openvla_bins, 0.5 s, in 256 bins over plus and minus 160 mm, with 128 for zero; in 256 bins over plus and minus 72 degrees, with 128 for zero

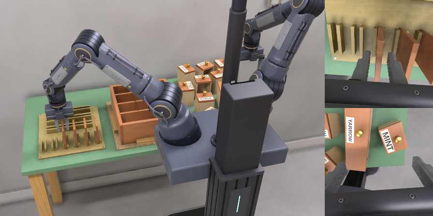R 389 -168 1751, 0 81 59, 96 -16 21, 110. L -432 86 1657, 0 80 59, 97 -15 20, 28. Base. Camera 1147, 0 -81 -59

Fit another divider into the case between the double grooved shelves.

128 128 128 128 128 128 255 128 131 131 128 128 128 0 128 128 128
